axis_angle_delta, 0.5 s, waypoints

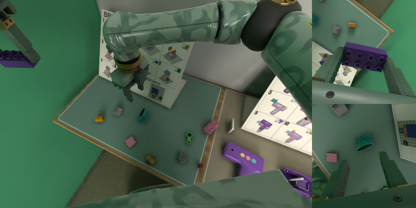R 457 16 162, -1 -1 -100, 74 -68 0, 50. L 442 244 355, 0 0 -100, 20 98 0, 63. Base. Head -9 57. Camera 157 -10 545, 53 -8 -84, -15 -99 0

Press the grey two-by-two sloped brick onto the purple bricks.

right position: 2.4 9.4 -9.4; rotation: 0.04 -0.02 1.00 17.4
left position: 0.0 0.0 0.0; rotation: -0.99 0.10 0.00 0.1; gripper: 5.3
base: 0.0 0.0 0.0
